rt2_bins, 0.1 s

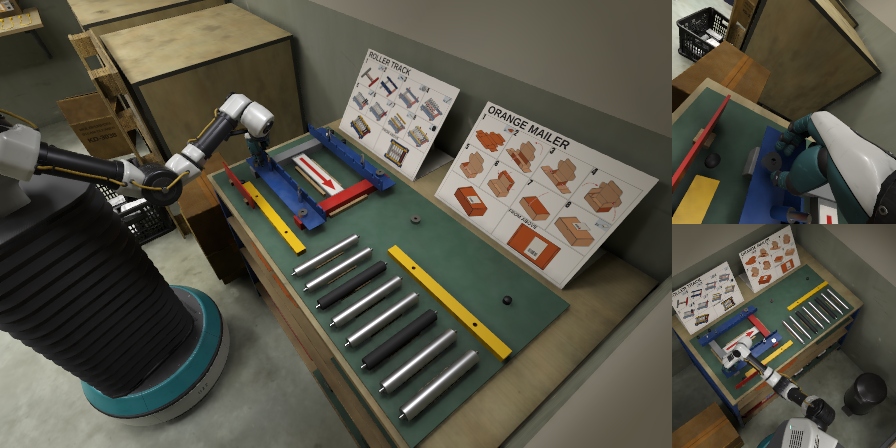R 581 -256 62, 0 0 -100, 49 87 0, 26, tips 12 24 125, 24 64 125, 6 65 125, -10 40 66, -21 39 60. Base. Camera -33 -1068 757, 53 44 -73, 58 -81 -6

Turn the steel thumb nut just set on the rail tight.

0 124 130 128 128 128 128 228 128 129 128 128 128 128 128 128 128 128 128 128 128 128 128 128 128 128
